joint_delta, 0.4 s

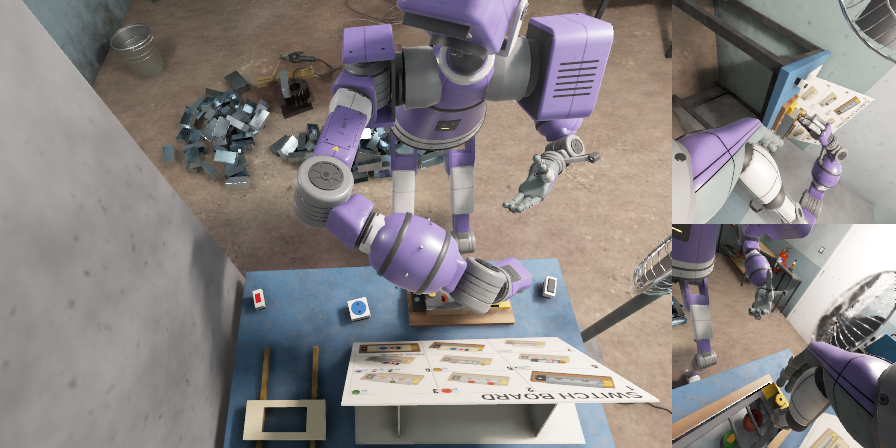R joints 127 20 -108 87 135 -58 -71, 454 48 927, 0 0 -100, -50 86 0, 30, tips 13 23 124, 24 68 125, 7 69 125, -10 41 66. L joints -37 15 17 132 -38 57 -143, 214 158 952, 34 -63 70, -69 34 64, 96, tips 15 12 123, 21 -106 124, 4 -106 125, -13 -107 122. Torso joints 395. Base. Camera 758 -184 1732, -51 -10 -86, -1 99 -12

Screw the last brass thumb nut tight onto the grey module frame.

R499501500499500498498492t502507500i500498501m500496500r500500500 Lt500500500i500500500m500500500 B500500500
